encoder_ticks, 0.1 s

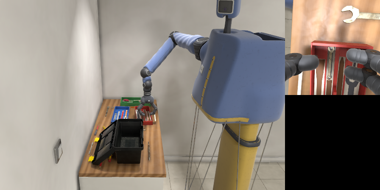R joints 74 89 -114 122 -52 -15 119, 394 -535 88, 1 12 -99, 100 -5 0, 40, tips 0 -32 159, 15 30 160, -15 30 160. Torso joints 903. Base. Camera 718 1294 1061, -14 -91 -39, -99 15 1
2895,3057,752,3440,1459,1882,3406,40,0,-32,159,15,30,160,-15,30,160,903,0,0,2048

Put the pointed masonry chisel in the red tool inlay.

2893,3068,755,3433,1477,1919,3392,40,0,-32,159,15,29,160,-15,30,160,903,0,0,2048
